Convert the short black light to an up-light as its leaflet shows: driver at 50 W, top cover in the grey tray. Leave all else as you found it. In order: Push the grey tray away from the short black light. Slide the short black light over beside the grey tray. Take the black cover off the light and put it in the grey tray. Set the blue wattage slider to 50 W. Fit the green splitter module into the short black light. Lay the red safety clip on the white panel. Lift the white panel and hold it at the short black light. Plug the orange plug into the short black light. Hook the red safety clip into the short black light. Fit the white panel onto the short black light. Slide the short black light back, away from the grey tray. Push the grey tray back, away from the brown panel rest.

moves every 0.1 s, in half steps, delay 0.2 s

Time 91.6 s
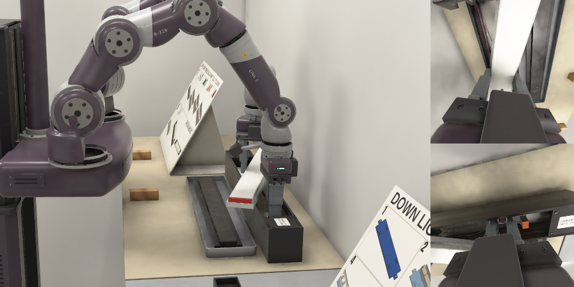C515 R536637607499600500514500401021e491527599 L528625645500600500402500520050e479522664

R499436499
R502418485
R506422468500500500511 L497496500500498500500
R515450441 L502498490500486500500
R522480416500500500500 L507500481501474499500
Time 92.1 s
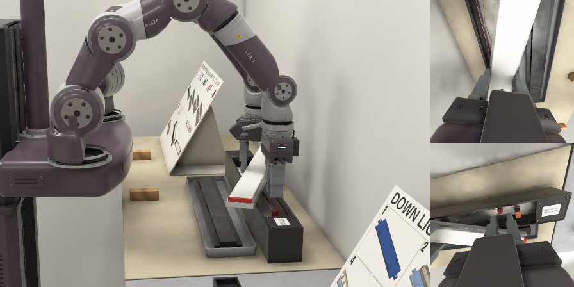C515 R537623605500600500514500401021e486520597 L528625645500600500402500520050e479522664

R525496405 L513502467501468499500
R524502409 L518500454499468499500
R519502425 L517498450499466499500
R512500447 L513498451499466499500
R506500471 L508498455499466499500
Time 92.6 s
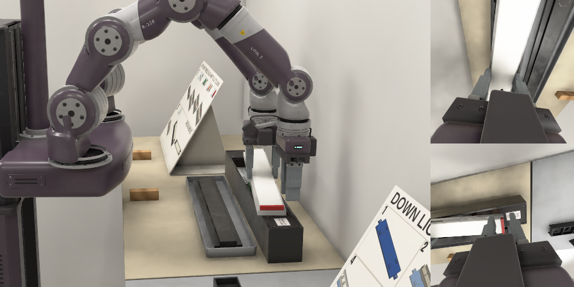C515 R543619582500600501514501401032e487520586 L531626636500600501400500493050e481525660

L507498462497466500500
R499498499 L504498475497472500500
R499498501499500499500 L501498492499482499500
L492496515499504499500
L481496539500524500500
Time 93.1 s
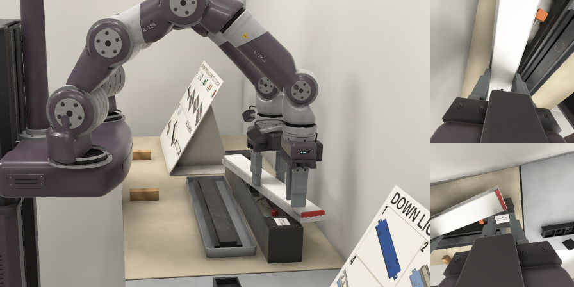C515 R545620576500600500514500401032e488521583 L534626626500600500407500463050e483529654

R497496503 L474496555500534500500
L474498558500532500500
L482498543501518501500
L492498521501506501500
L497498508
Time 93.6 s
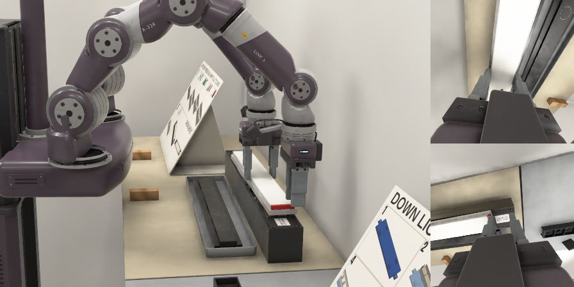C515 R544619577500600500514500401032e488521583 L529626638501600499401501485050e480524659

L496498504
hold
hold
hold
hold
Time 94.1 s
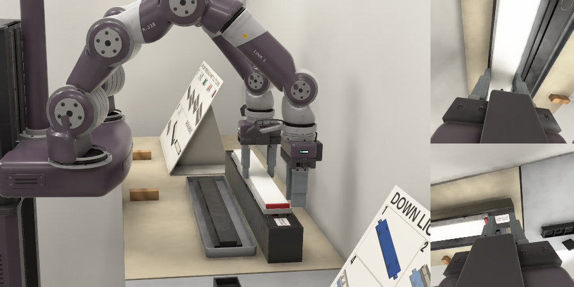C515 R545619577500600500514500401032e488521583 L528626639500600500401500486050e480523661

hold
L499500501
L499502501
L499506501
L499508501
L499508501500500500500
L499508501
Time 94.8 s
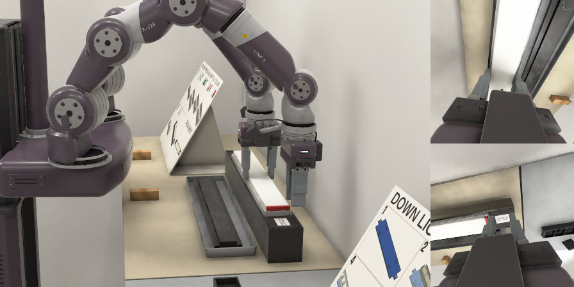C515 R545619577500600500514500401032e488521583 L529627639500600500401500486050e480524660

L497508500
L497508500
L497508503
L497510503
hold
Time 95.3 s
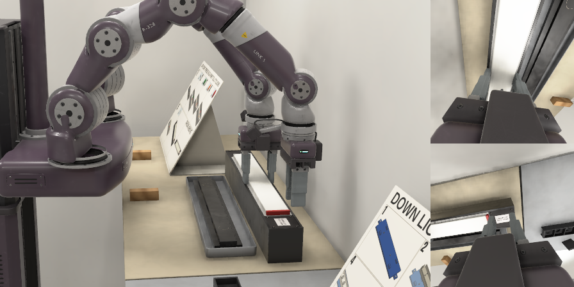C515 R544619577500600500514500401032e488521583 L529629639500600500401500486050e481525660

hold
hold
R471500515500480500468 L499502501
R444502531500458500500 L499498501503500500537
R433500536500448500500 L499496501
R428500537500444500500
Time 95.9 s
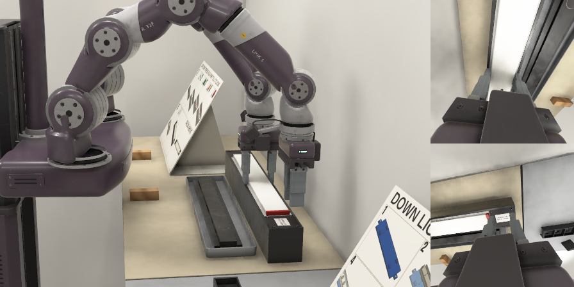C515 R542620578500600500520500402027e487520583 L529629639500600500401500486050e481525660

R427500538500444500500
R427502538501444501500
R427502538501444501500
R427502538500444503500 L499502501
R427502538500444503500 L499522501499500499500
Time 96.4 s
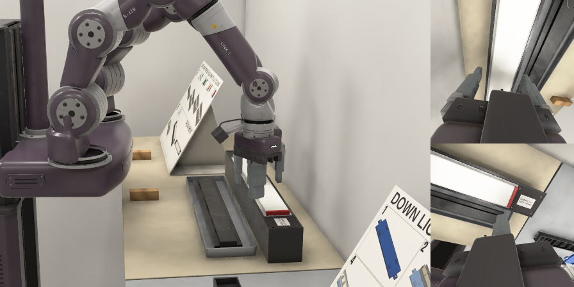C515 R524621588501600500566499425000e475512588 L529629639500600501401500486087e481526659

R428502540500444500500 L497540503
R430502538500444500500 L497528503
R434500534501448501500 L497508500497500500460
R456500520501468501500 L497500500500500500460
R483500507501488501500 L499498501500498500460
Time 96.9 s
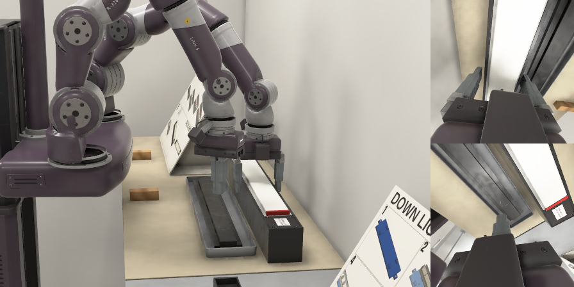C515 R504622598501600499595499469000e464507593 L529635639500600501401500486087e484529659

L499498501500500500490
L499498501500500500490
L499498501500500500490
hold
hold
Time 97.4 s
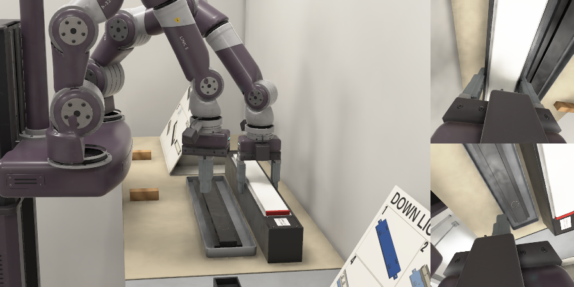C515 R499622601500600500599500483000e461506594 L529635639500600500401500486070e484529659

hold
hold
R485506535500490500500 L514498504
R470512572500480500500 L532498506
R463516591499474501500 L545498508
R460520597499472501500 L545498511
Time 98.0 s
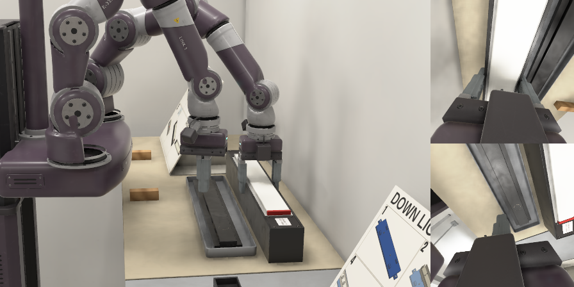C515 R497623606501600500599500488000e461506595 L530635639499600500401499486070e484529659

R462530595501472501500 L539498519
R464542586503474500500 L531498532
R476552554503484500500 L514498555
R487554525 L497498575
R494534511 L486498590501498501500
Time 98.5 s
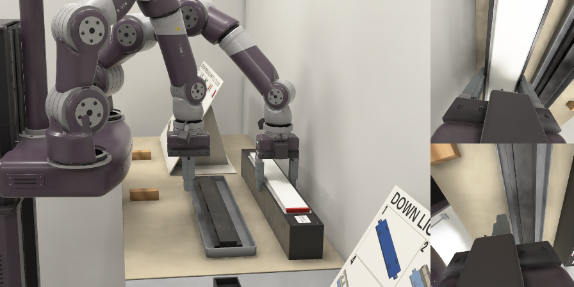C515 R487632629501600499599500512000e462511610 L540635644500600500401500486070e489534661

R494510505 L483498592
L480498592
L482498591
L483498590
R500500503 L483498587
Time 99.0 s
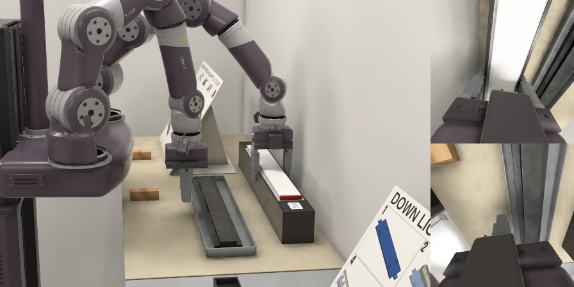C515 R487638631500600500599500513000e466516615 L538635666501600498401500487070e489530673

L484498576
L486498563
L493496538
L493496517501498501514
hold
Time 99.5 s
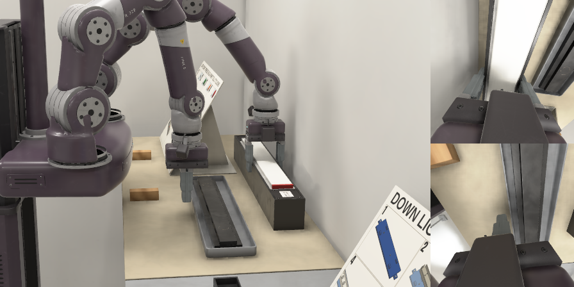C515 R487638631500600500599500513000e466516615 L535635685501600500401501486070e487527684

hold
L497498500501498501500
hold
R499498499
hold
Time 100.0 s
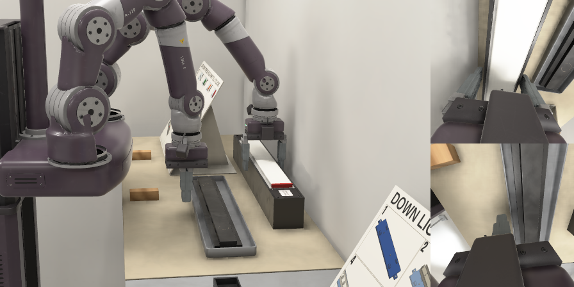C515 R487638632500600500599500513000e466516615 L535635686500600500401500485084e487527685

hold
L499498496
L503498468
L508500437
L511498413
L513498400
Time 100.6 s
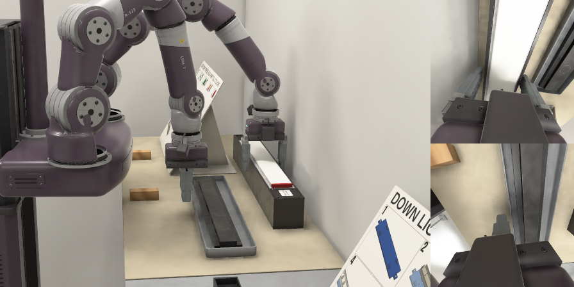C515 R487638632500600500599500513000e466516615 L535635683500600500401500485084e487528683

L515498393
L514498392
L513498397
L513500406499500499500
L510500424
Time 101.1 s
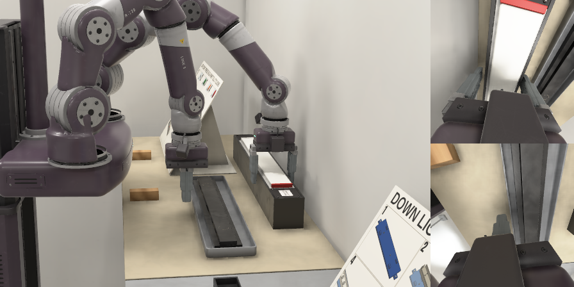C515 R487638631500600500599500513000e466516615 L539635656499600501401500485084e489532668

L506498447
L503498473
L501498492
hold
hold
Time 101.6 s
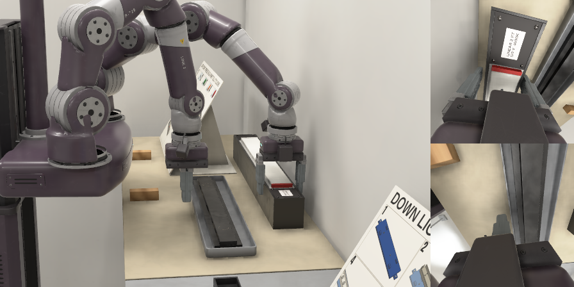C515 R487638631500600500599500513000e466516615 L542635638500600501401500485084e490536659

L499498501500500500460
L499498501500500500460
L500498500499500499460
L500498500500500500490
R499502501 L500498506500500500490
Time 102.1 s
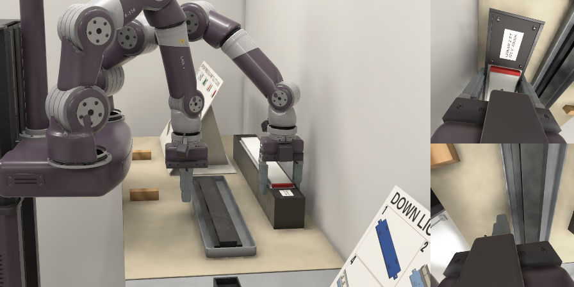C515 R487638631500600500599500513000e466516615 L542635638500600500401500485070e490537659

R499520499 L495498531500500500490
R501536499500498500500 L491498562
R508532503 L486498584
R511518506 L483498592
R517506507 L482496591
R521500505 L483496590503498500500
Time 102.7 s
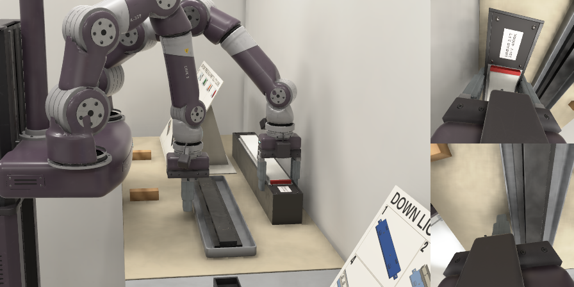C515 R488644631500600500599500514000e470521618 L541635648500600499401500486070e490533664

R522498504 L485496588
R522498504 L486496587
R522498507 L486496587
R521498505 L486496584
R522498504 L486496574
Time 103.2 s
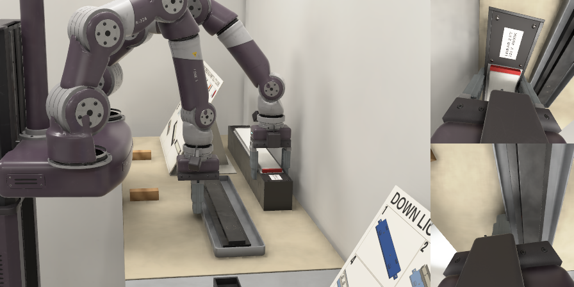C515 R494645632500600500599500514000e474523618 L538636671501600499401501486069e488529677

R520498504 L488494559
R510498502 L492494534
L496494514
hold
hold
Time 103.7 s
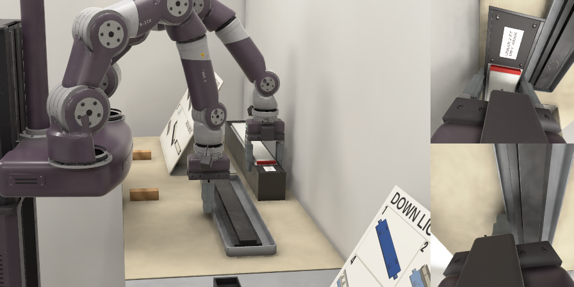C515 R499645633500600500599500514000e476524617 L535636687501600499401501486070e487528686

hold
hold
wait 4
R492464497 L497494500501498501514
R489426494 L497494500500498500510
R494408481
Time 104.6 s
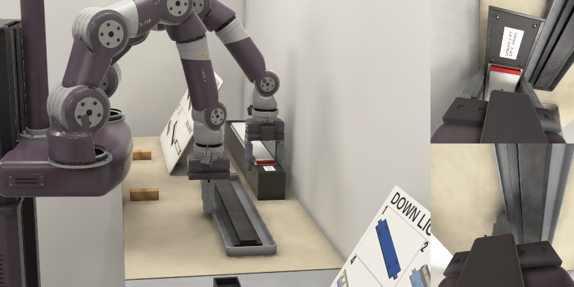C515 R499645633500600500599500514000e476524617 L535636687501600500401501486070e487528686

R499404469500500500540
R502402463500500500540
R504404462499500501540 L499490499
R503420468499500501540 L499464499
R502442475499502501535 L496440498
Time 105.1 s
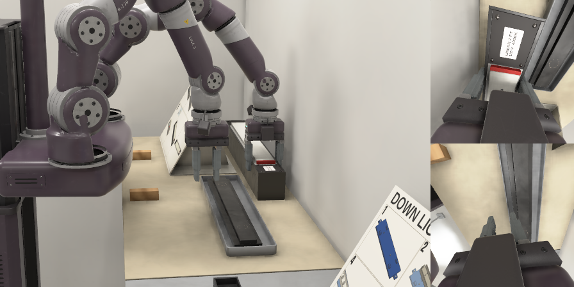C515 R499621627501600501599499514040e462508606 L535636687501600500401501486075e487528686

R501468486 L485426492
R500488494499500501500 L470424484501500501514
R499496499 L449438473
L431452465
L424460460
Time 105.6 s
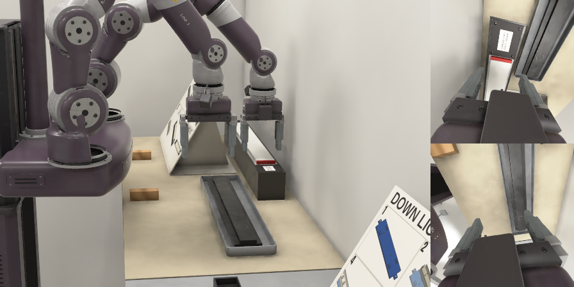C515 R499608621500600500599500513094e454503599 L532620686501600500401501485085e479518684

L424462460
L437470468
L455478476
L475488487
L490496495
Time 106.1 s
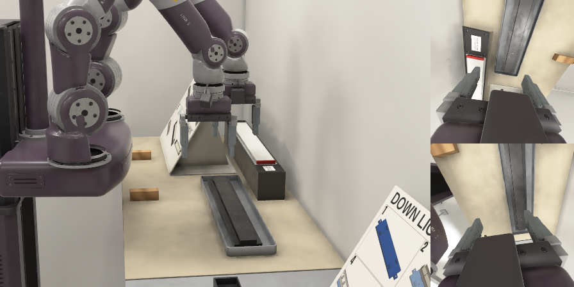C515 R499608621500600500599500513094e454503599 L514609676501600501401501485094e461507680

hold
hold
hold
hold
hold
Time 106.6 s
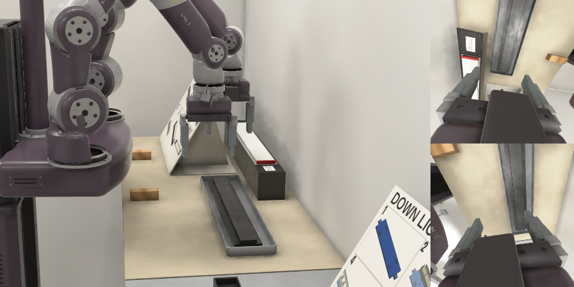C515 R499608621500600500599500513094e454503599 L511608674500600500401500485094e459505680

L496498498
hold
hold
hold
hold
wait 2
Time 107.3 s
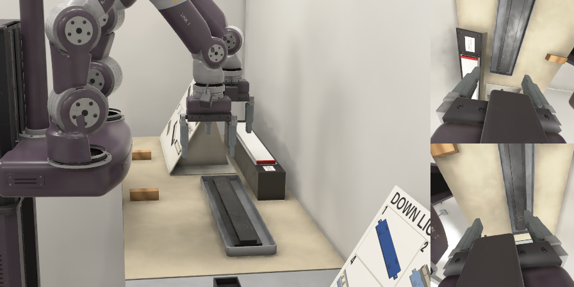C515 R499608621500600500599500513094e454503599 L511608674500600500401500485094e459505680

hold
hold
hold
hold
hold
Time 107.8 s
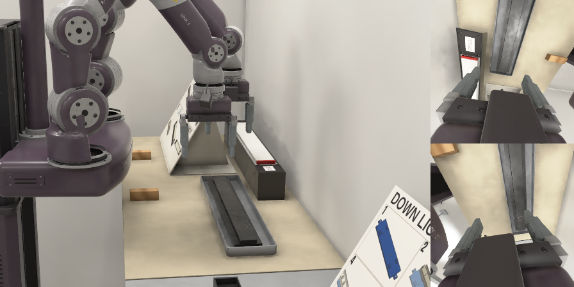C515 R499608621500600500599500513094e454503599 L511608674500600500401500485094e459505680

done
